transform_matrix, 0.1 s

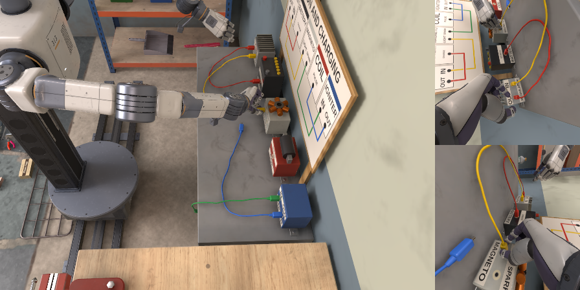R 776 -76 849, 73 5 -68, -6 100 1, 3, tips 16 32 125, 17 56 126, 7 45 63, -10 43 56, -22 42 51. L 686 281 902, 65 36 -67, -49 87 0, 14, tips 16 -27 124, 15 -67 126, 6 -44 74, -10 -40 66, -21 -39 60. Base. Camera 547 -862 1741, 6 57 -82, 100 -5 4
right matrix: -0.678 -0.063 0.732 0.776 -0.037 0.998 0.051 -0.076 -0.734 0.007 -0.679 0.849; gripper: 0.003; thumb: 0.016 0.032 0.125; index: 0.017 0.056 0.126; middle: 0.007 0.045 0.063; ring: -0.010 0.043 0.056; little: -0.022 0.042 0.051
left matrix: -0.580 -0.492 0.649 0.686 -0.330 0.871 0.365 0.281 -0.745 -0.003 -0.667 0.902; gripper: 0.014; thumb: 0.016 -0.027 0.124; index: 0.015 -0.067 0.126; middle: 0.006 -0.044 0.074; ring: -0.010 -0.040 0.066; little: -0.021 -0.039 0.060
base: 0.000 0.000 0.000

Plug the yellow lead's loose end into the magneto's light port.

right matrix: -0.674 -0.057 0.737 0.783 -0.036 0.998 0.045 -0.079 -0.738 0.004 -0.675 0.849; gripper: 0.000; thumb: 0.016 0.062 0.113; index: 0.022 0.026 0.111; ring: -0.010 0.044 0.056; little: -0.021 0.041 0.051
left matrix: -0.581 -0.492 0.648 0.688 -0.330 0.871 0.365 0.281 -0.744 -0.002 -0.669 0.900; thumb: 0.015 -0.027 0.124
